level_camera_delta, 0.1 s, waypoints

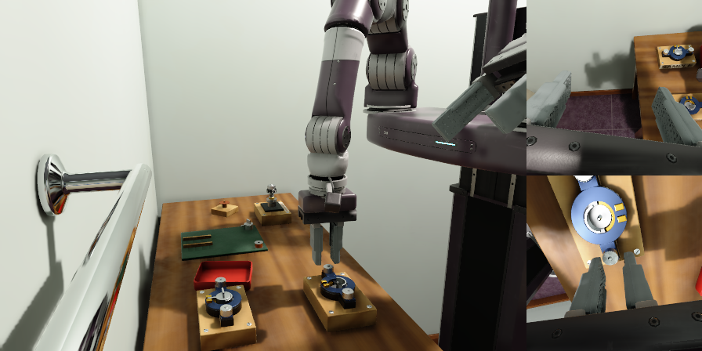R 108 325 666, 0 100 -1, -99 0 -13, 24. L 222 51 418, -75 63 -19, -6 22 97, 94. Base. Camera 401, -1 25 97, 100 2 0

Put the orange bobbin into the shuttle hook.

R475485534495492505503 L500500501500500500500 B500500500
